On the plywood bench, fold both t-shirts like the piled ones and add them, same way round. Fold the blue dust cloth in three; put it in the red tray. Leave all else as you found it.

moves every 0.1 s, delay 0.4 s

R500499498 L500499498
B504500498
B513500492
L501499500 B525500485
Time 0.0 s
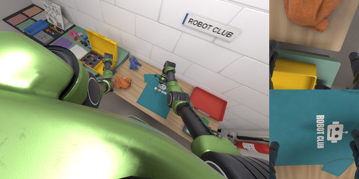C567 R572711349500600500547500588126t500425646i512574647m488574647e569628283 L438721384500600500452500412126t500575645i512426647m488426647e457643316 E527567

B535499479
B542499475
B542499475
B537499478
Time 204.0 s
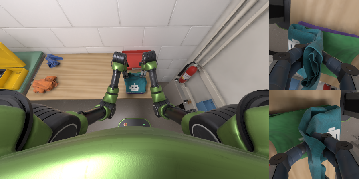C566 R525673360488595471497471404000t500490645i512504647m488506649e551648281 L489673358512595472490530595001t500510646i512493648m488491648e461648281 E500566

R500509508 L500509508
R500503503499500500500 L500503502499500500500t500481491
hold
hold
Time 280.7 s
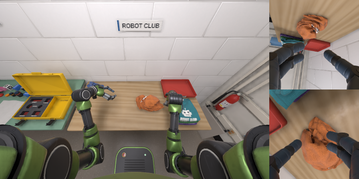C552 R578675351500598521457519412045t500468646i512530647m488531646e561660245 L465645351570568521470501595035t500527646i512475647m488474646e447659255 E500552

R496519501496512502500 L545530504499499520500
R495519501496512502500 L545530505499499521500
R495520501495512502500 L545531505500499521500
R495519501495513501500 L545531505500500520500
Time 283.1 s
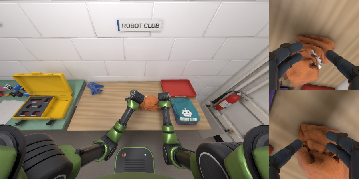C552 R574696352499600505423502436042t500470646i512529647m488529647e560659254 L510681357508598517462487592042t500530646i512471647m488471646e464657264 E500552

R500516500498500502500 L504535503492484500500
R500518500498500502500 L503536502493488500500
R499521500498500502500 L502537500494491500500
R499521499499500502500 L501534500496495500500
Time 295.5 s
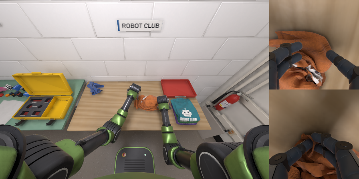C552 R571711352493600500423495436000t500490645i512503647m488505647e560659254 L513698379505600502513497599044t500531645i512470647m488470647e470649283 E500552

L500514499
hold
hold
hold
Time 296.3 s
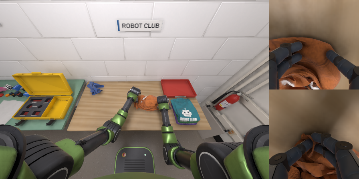C552 R571711352493600500423495436000t500490645i512503647m488505647e560659254 L513709378503600500518499598043t500531645i512470647m488470647e470649284 E500552

hold
L500501499
L500502499
L500503499
L500503500
L500503500
L500503500
L500504499
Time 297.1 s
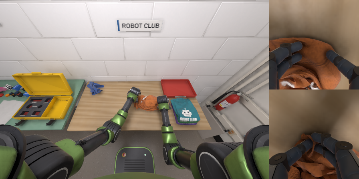C552 R571711352493600500423495436000t500490645i512503647m488505647e560659254 L513709378504600500518499598043t500531645i512470647m488470647e470649283 E500552

L500504499
hold
hold
hold
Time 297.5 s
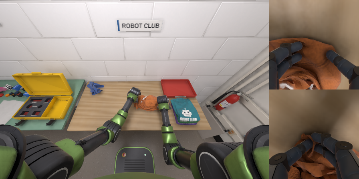C552 R571711352493600500423495436000t500490645i512503647m488505647e560659254 L513710378504600500518499598043t500531645i512470647m488470647e470649284 E500552

Lt500495500i500505500m500504500
L499502497
L499502496i500505500m500504500
L499502495t500496500i500505500m500504500
L499503495t500496500i500505500m500504500
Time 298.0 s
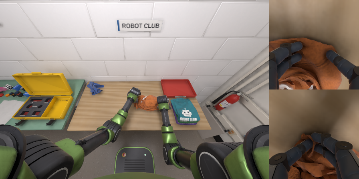C552 R571711352493600500423495436000t500490645i512503647m488505647e560659254 L513711379504600500518499598043t500531645i512471647m488470646e470648284 E500552

L499503495t500496500i500505500m500504500
L499503495t500496500i500505500m500504501
L499503495t500496500i500505500
Lt500496500i500505500m500504501
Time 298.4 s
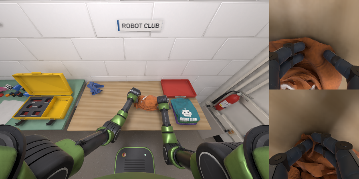C552 R571711352493600500423495436000t500490645i512503647m488505647e560659254 L513711378504600500518499598033t500525645i512476647m488474646e470649283 E500552

L499503497t500496500i500505500m500504500
Lt500496500i500505500m500504500
L499503498t500496500i500505500m500504500
Lt500496500i500505500
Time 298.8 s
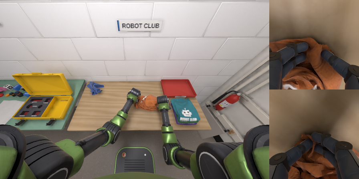C552 R571711352493600500423495436000t500490645i512503647m488505647e560659254 L513711377504600500518499598022t500520645i512482646m488479646e469650282 E500552

Lt500496500i500505500m500503501
Lt500495500i500505500m500503501
Lt500495500i500505500m500504500
Lt500495500i500505500m500504500
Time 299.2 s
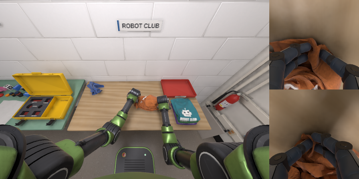C552 R571711352493600500423495436000t500490645i512503647m488505647e560659254 L513711376504600500518499598014t500516645i512487646m488483646e469650282 E500552

Lt500495500i500505500m500504500
Lt500495500i500505500m500504501
Lt500494499i500506499m500504500
Lt500499499i500502499m500505500
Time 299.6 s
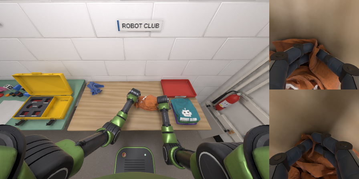C552 R571711352493600500423495436000t500490645i512503647m488505647e560659254 L513711376504600500518499598005t500511646i512492647m488486646e469650282 E500552

Li500501499m500503500
Lt500491496i500507497m500506498
Lt500484493i500512495m500510496
R499500499 L499502499t500480490i500516493m500514494
R499494499 L499495498
R499485500501500500500 L498487498501499500500
R498473500503500500500 L498474497502499500500m500512495
R498463500505500500500 L497464496503498500500
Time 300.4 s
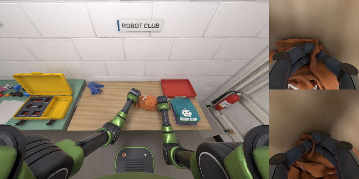C552 R571711352493600500423495436000t500490645i512503647m488505647e560659254 L513711376504600500518499598000t500508646i512493647m488489646e469650282 E500552

R498458500505501500500 L496459494504497500500
R499456502506500500500 L496458494504496500500
R499457504506500500500 L496458494505495500500
R499457505506500500500 L496458494505495499500
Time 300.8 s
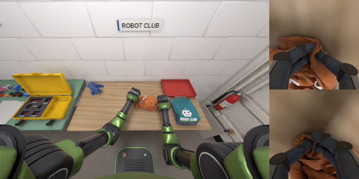C552 R571704352493600503423496436000t500491645i512503647m488504647e560659253 L512704375504600502517497599000t500508645i512494647m488491646e468651279 E500552

R499457506506499500500 L495458492505494499500
R499457507507499500500 L495458491505493499500
R500458508508498500500 L494457490505491498500
R500458509508498500500 L494458490505491498500
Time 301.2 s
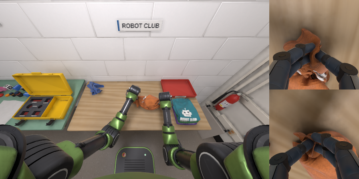C552 R571690353493599510423501436000t500491645i512503647m488504647e560659254 L511691374504600508512492599000t500508645i512494647m488491646e467652277 E500552

R500458510508498500500 L493458489505490497500
R499458511508498500500 L494459489506490497500
R499458511508498500500 L494458489506490497500
R499459511508498500500 L494458490506491497500
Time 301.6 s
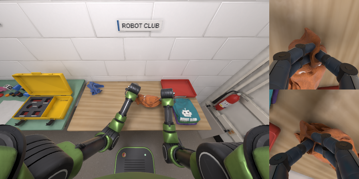C552 R571676356493598518424506435000t500491645i512503647m488504647e560659256 L510677371505599514503486599000t500508645i512494647m488491646e467653275 E500552

R499459511508498500500 L494458491506491497500
R500459511508498500500 L494458492506491496500
R500459511508498500500 L494459492506492496500
R499458511508498500500 L494459493506492497500
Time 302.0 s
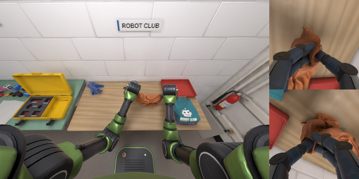C552 R571664360492596525426511434000t500491645i512503647m488504647e560658260 L508665369507598520492480598000t500508645i512494647m488491646e467653273 E500552

R499458510508498500500 L495459494506493497500
R499458510508498500500 L496458495506494497500
R500458510508498500500 L496458496506494497500
R499458510508498500500 L495458496506495497500
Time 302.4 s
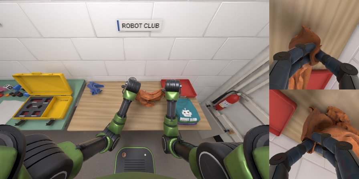C552 R571651364492594534427517434000t500491645i512503647m488504647e561657266 L506651366509596528482474595000t500508645i512494647m488491646e468653274 E500552

R499458510508498500500 L495458496506495497500
R499458510507499500500 L495458496507495497500
R500458511507499500500 L496458495507495497500
R500458511508499500500 L496459495507495497500
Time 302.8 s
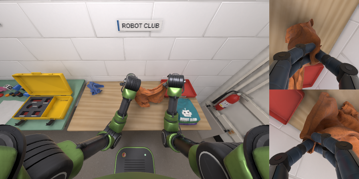C552 R571636369491590543429524434000t500491645i512503647m488504647e561654275 L505636365510593536473468591000t500508645i512494647m488491646e471651277 E500552

R500459511508498500500 L496459496506495497500
R499459511508498500500 L496459496506495497500
R499458511508498500500 L496458497507496497500
R499458511507499500500 L496458497507496497500
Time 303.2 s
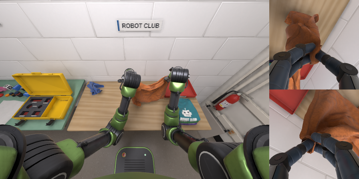C552 R571622373490586550430530435000t500491645i512503647m488504647e562650284 L503622364511589544467462586000t500508645i512494647m488491646e475648281 E500552

R499458511507499500500 L496458497507496497500
R499459511507499500500 L496459497507496497500
R499459511508499501500 L497459497507497497500
R499460510508499501500 L497461497507497497500
